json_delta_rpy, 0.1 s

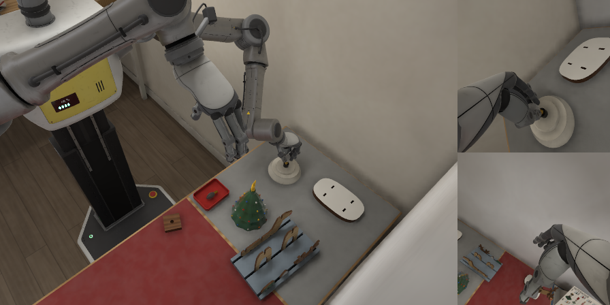R 611 105 650, 0 0 -100, 100 0 0, 104, tips 9 -10 133, 25 112 135, 7 113 135, -11 113 131. L 516 542 92, 0 0 -100, -23 -97 0, 12, tips 17 -40 133, 25 -65 135, 6 -70 135, -11 -63 132. Base. Camera 928 -168 1111, -45 43 -78, 67 74 2

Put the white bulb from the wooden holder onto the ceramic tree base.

{"left": {"position": {"x": 0.1, "y": -0.1, "z": -3.3}, "grip": 0.00}}
